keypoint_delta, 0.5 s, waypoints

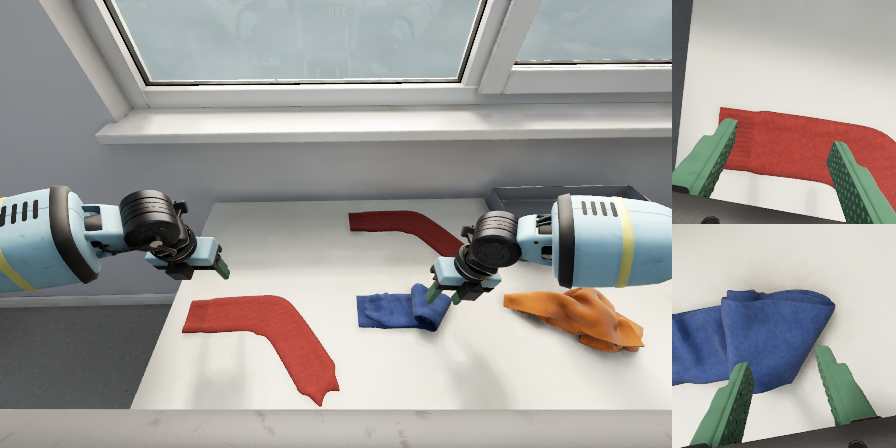R 237 546 273, -12 99 0, 99 12 0, 49. L -280 502 308, 0 99 17, 100 0 0, 70. Base. Head 0 48. Camera 1380, 0 74 67, 100 0 0

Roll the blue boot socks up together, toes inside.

R532522500467483500463503500 L500499500 B500500500 E500500
